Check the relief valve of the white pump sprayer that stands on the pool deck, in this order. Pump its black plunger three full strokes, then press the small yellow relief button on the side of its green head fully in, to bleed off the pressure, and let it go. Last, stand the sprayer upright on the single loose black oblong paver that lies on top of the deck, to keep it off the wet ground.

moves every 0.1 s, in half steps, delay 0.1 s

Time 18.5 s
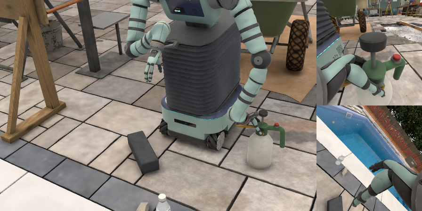C531 R487676612500600500447500415081t513490603i518589604m503590605e459670682 L614767622559578479476491403064t514504605i518427605m503428605e606665614

Lt499470501i499522497m501512498
Lt499490502i500508500m500504500
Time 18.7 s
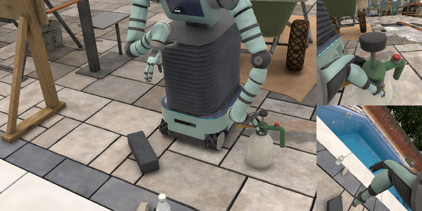C531 R487676612500600500447500415081t513490603i518589604m503590605e459670682 L614767622559578479477491403065t514504605i518427605m503428605e606665614

L499498494t500501500i500499500m500499500
Lt500501500i500499500m500499500
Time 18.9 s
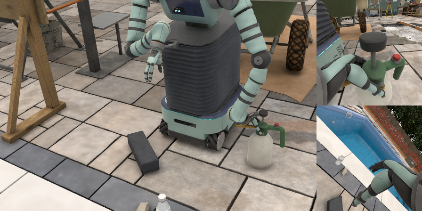C531 R487676612500600500447500415081t513490603i518589604m503590605e459670682 L614767622559578479477492403070t514507604i518424605m503425605e606665614

L498496497t500499500i500501500m500501500
L496492498t499500500i500501500m500501500
